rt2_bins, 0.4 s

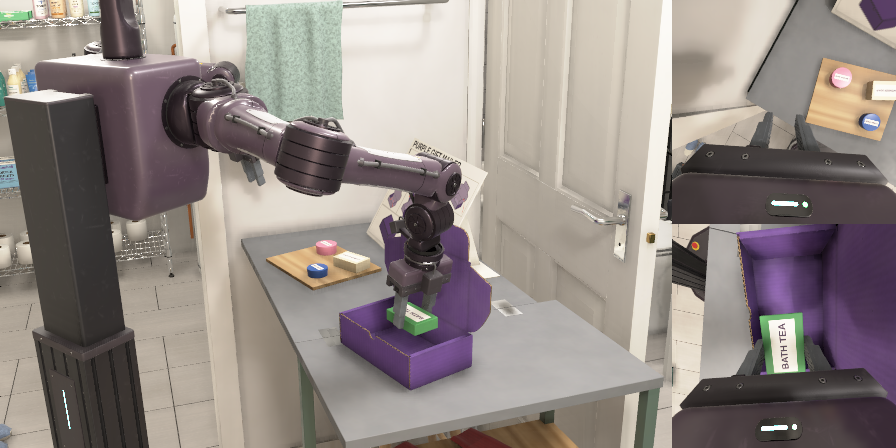R 264 -481 107, 8 21 -97, 95 -32 0, 53. L 557 192 207, 32 1 -95, -17 -98 -7, 32. Base. Camera -806 -1172 716, 74 60 -32, 62 -79 -4

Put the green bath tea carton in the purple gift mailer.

0 128 128 91 128 128 128 155 128 128 128 128 128 128 182 128 128 128
